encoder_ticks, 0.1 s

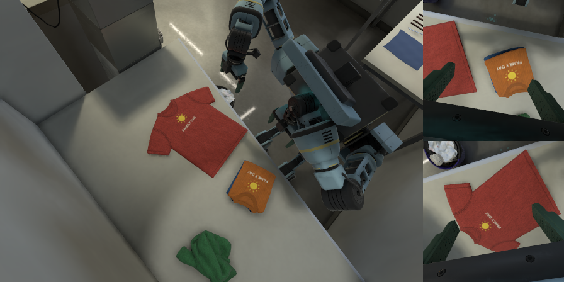R joints 15 133 42 112 134 -88 44, 411 -283 323, 0 0 -100, 0 100 0, 110. L joints 143 15 -71 107 117 -107 99, 366 18 312, 0 0 -100, 0 100 0, 110. Torso joints 313. Base. Camera 853 183 1117, -26 -30 -92, -86 50 8
2222,3562,2523,3324,3569,1043,2551,110,3680,2217,1245,3260,3378,836,3175,110,313,0,0,2048

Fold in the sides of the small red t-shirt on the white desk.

2221,3564,2524,3324,3569,1044,2552,110,3680,2219,1246,3261,3378,836,3175,110,313,18,-29,2060
